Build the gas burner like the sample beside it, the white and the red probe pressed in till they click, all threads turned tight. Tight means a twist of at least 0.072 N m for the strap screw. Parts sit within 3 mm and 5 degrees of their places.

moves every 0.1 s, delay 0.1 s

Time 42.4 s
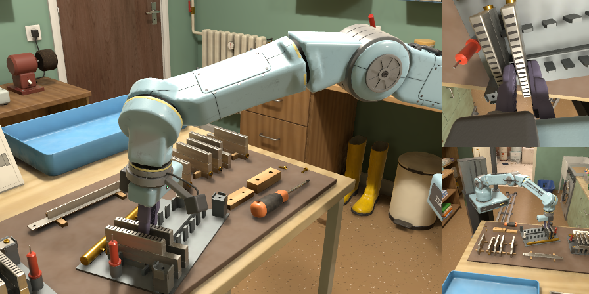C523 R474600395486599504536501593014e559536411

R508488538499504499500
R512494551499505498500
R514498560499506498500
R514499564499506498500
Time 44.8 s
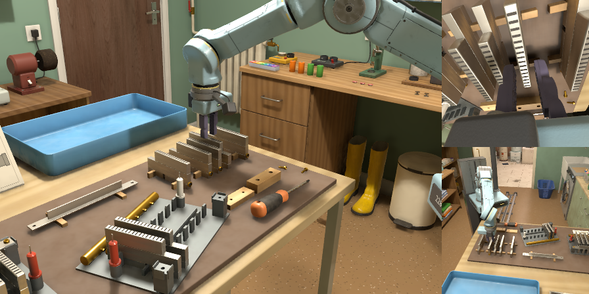C523 R495601493499600500564500577021e565520464

R501506501
hold
hold
R500501500500500500479
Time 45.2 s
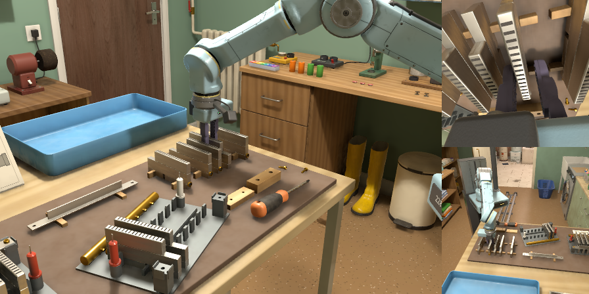C523 R495605494499600500564500577021e564522465

hold
R500500500
hold
hold
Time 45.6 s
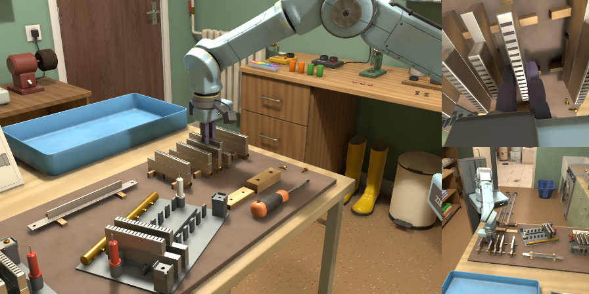C523 R495605494499600500564500577011e564522465

hold
hold
hold
R500492500
R500482500
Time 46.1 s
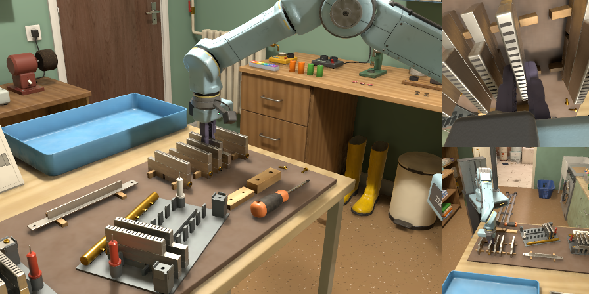C523 R495605494499600500564500577011e564522465

R500468500
R499460498
R498460490500499500500
R496467480500498500500
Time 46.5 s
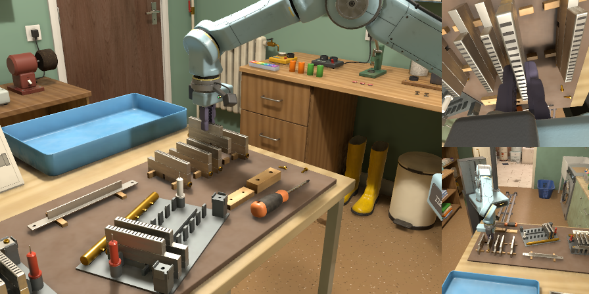C523 R495592493499600500564500577011e567517464

R493479466500496500500
R490489455500495500500
R488496446500494499500
R487499441500494500500
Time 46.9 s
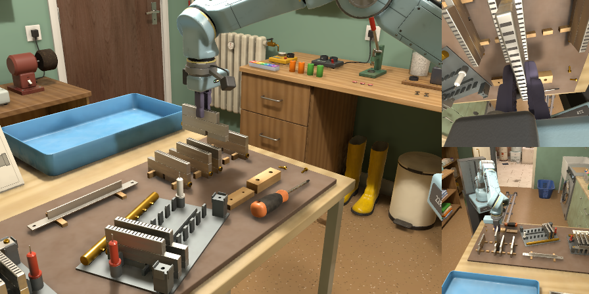C523 R492582479499600500560500580011e568512456

R487501440500494500500
R487500441500494500500
R487500440500494500500
R487501439500493500500
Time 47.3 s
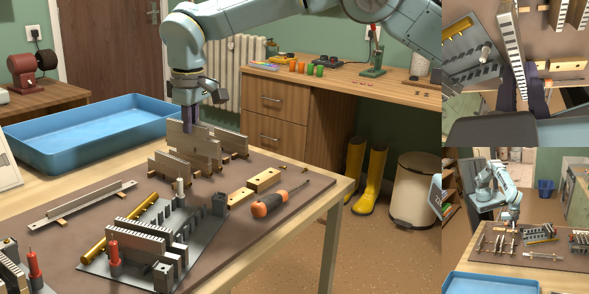C523 R487582453499600500553500585011e566513443

R487501440500493500500
R487501440499494500500
R487501440499494500500
R487502442500494500500
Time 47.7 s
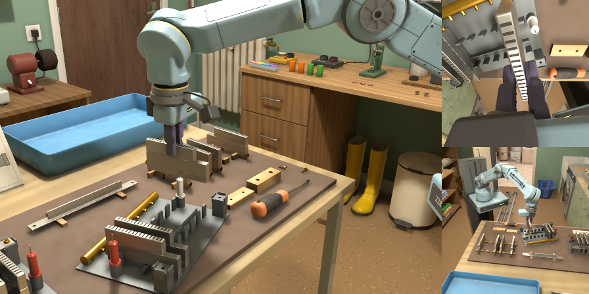C523 R481582426500600500544500590011e562520429

R490507451500495500500
R492514462500496501500
R495522478
R498527491500499500500
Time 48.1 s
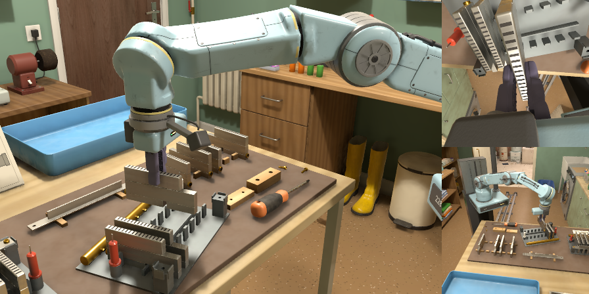C523 R477585404499600500537500593011e558535418

R499523498
R500515500
R500506500
hold
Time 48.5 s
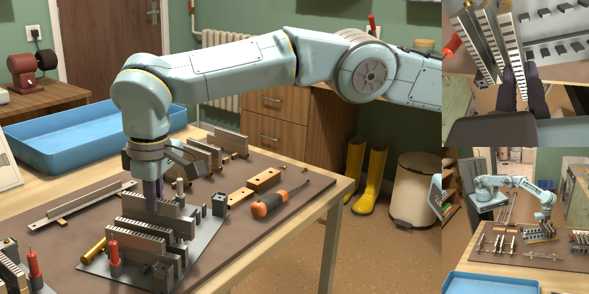C523 R476595402499600500536500593011e557539417

hold
hold
R501502500
R500505500
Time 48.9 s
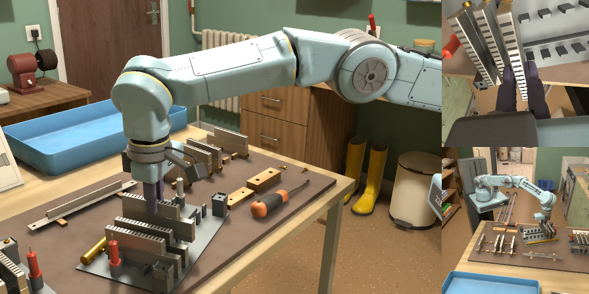C523 R476596402499600500536500593011e557539417

R500508500
R500512501
R501515501
R500515500
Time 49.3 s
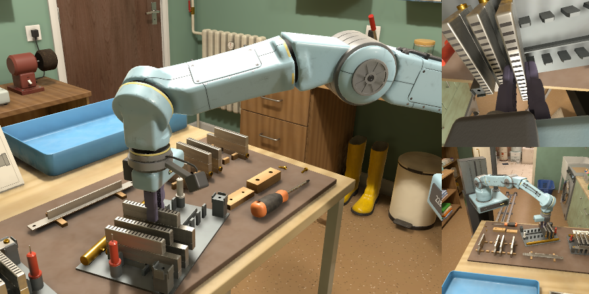C523 R476600402499600500536500593011e556540417

R500510500
R500504500
hold
hold
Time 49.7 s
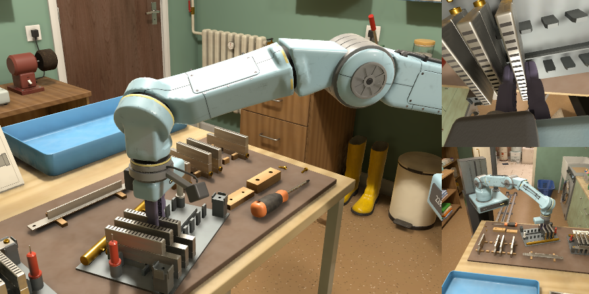C523 R476604402499600500536500593011e556541416

R500501500500499500510
R500501500500499500506
hold
hold
R500499499
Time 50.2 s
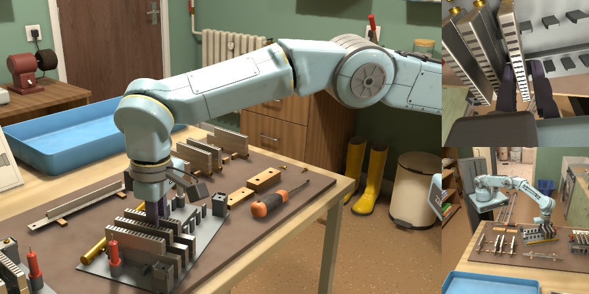C523 R476604402499600500535500594017e556541417

R499497498
R499490499
R500479500
R502474508500501500500
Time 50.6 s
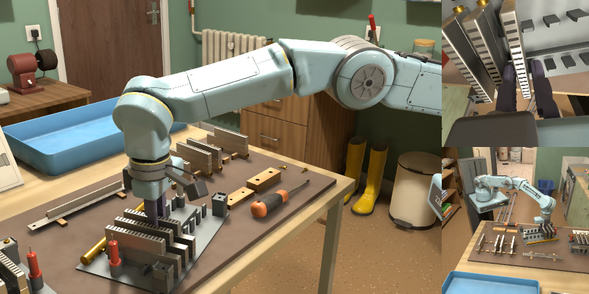C523 R476602402499600500535500594017e556541416

R504478521499503499500
R506487538498505497500
R509495553497506496500
R511499560497507496500
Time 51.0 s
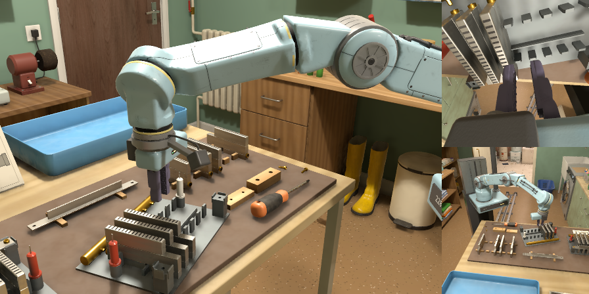C523 R478593411501600499539501592017e557533422

R511499562497507496500
R511500563497507496500
R511500562497507495500
R511500563497507495504
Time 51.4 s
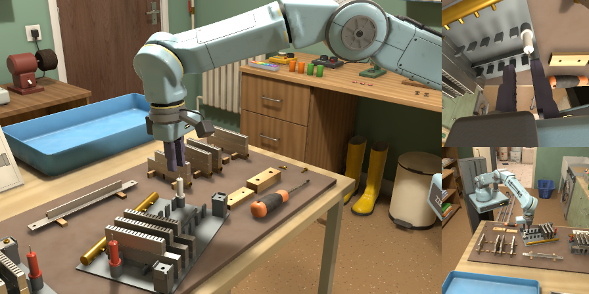C523 R482593438507600494549502587017e559527437

R511501561497507495500
R511500563498507495500
R511500563498507495500
R510502556498506496500
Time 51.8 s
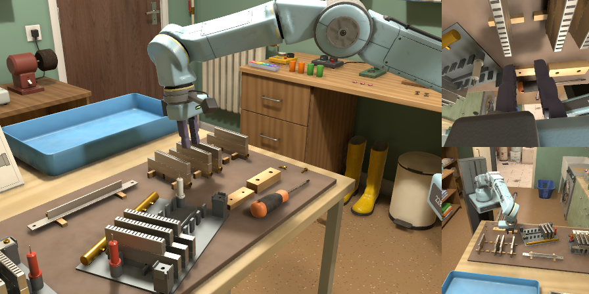C523 R487593465513598488558502581021e558530454

R508506542498505497500
R505509525499503498500
R502512511
R500511503500500499500
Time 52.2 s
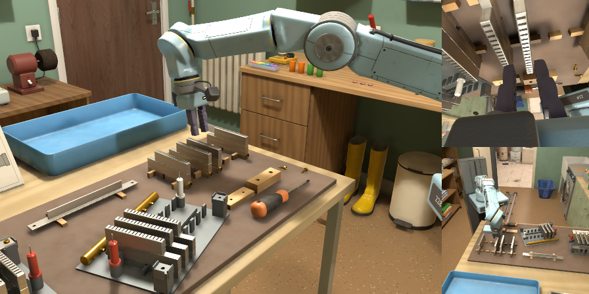C523 R490595484517597485564501577021e558539466

hold
hold
R500499500
hold
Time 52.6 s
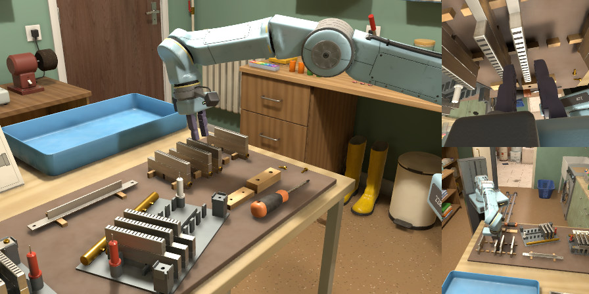C523 R490598485518597484564500577021e558541466

hold
R501513501
R502523503
R502519503
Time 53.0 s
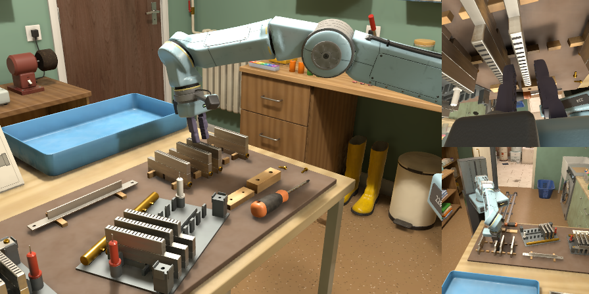C523 R490601486518597485564500577021e557542466

R501507501
hold
hold
R500500500500501500479
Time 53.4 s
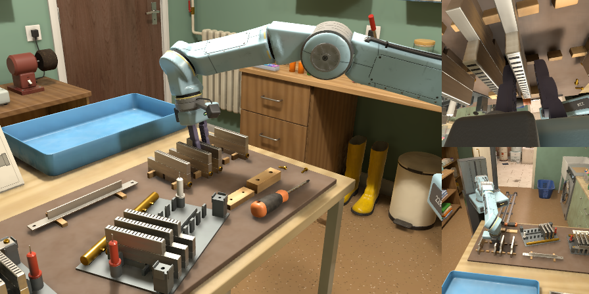C523 R491605486518597484564500577021e557543467

hold
hold
hold
hold
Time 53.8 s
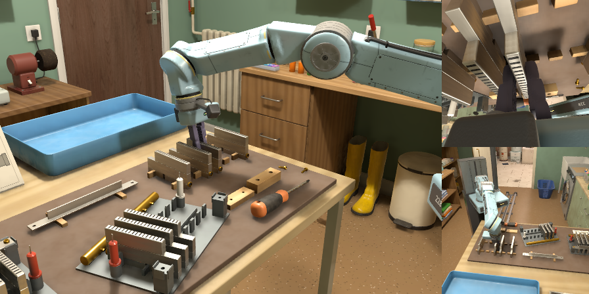C523 R491605486518597484565500576011e557543467

hold
hold
hold
R500492500
R500482500
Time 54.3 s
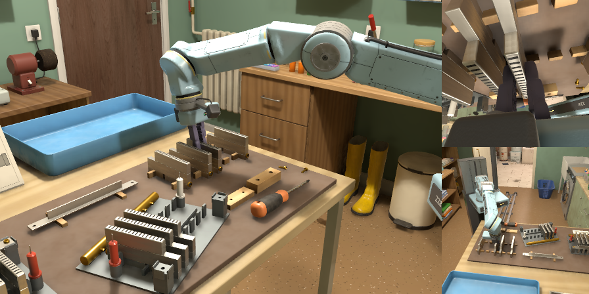C523 R491605486518597484565500576011e557543467

R500468500
R499458500500499500500
R499454498500497501500
R499458496499495502500
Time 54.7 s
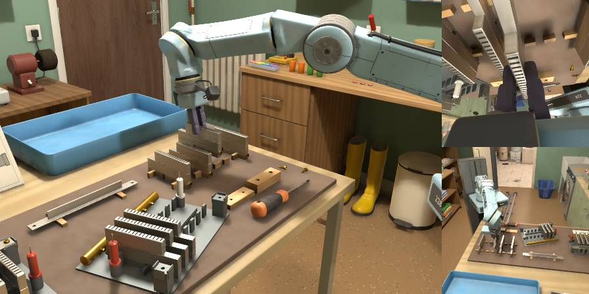C523 R491592486518597485564500577011e558539467

R499468490499487503500
R498478483498478506500
R496489474497469508500
R496497470497462510500
